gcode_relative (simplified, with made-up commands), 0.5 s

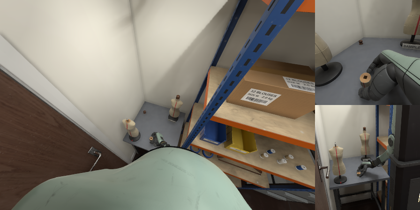R 436 219 19, -13 66 -74, 98 19 0, 33, tips 19 20 149, 19 93 150, 8 52 90, -13 48 80. Base. Head 21 52. Camera 100 27 1085, 57 22 -79, 36 -93 0

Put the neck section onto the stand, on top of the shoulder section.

G91 G1 X0.0 Y0.0 Z0.0 A0.0 B0.0 C0.0 S17.0
M100 (thumb) 0.6 12.0 0.2
M100 (index) 0.3 -12.4 -0.3
